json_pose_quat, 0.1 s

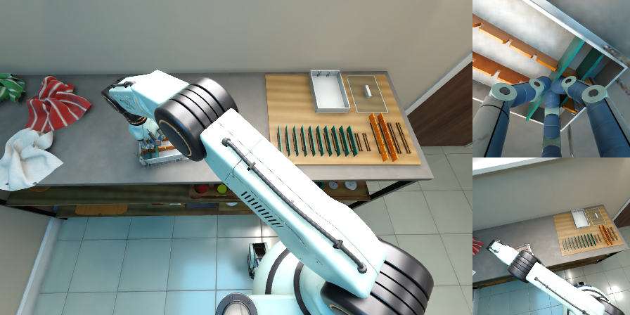R 428 505 48, 0 0 -100, -19 98 0, 0, tips 0 -8 146, 5 4 146, -5 4 145. Base. Camera 31 209 739, 43 -1 -90, -1 -100 0
{"arm": {"position": [0.428, 0.505, 0.048], "rotation": [0.001, 0.095, -0.996, 0.000], "gripper": 0.000, "thumb": [0.000, -0.008, 0.146], "index": [0.005, 0.004, 0.146], "middle": [-0.005, 0.004, 0.145]}, "base": [0.000, 0.000, 0.000]}

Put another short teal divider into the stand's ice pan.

{"arm": {"position": [0.429, 0.505, 0.044], "thumb": [0.000, 0.000, 0.142], "index": [-0.004, -0.002, 0.140], "middle": [0.004, -0.002, 0.139]}}
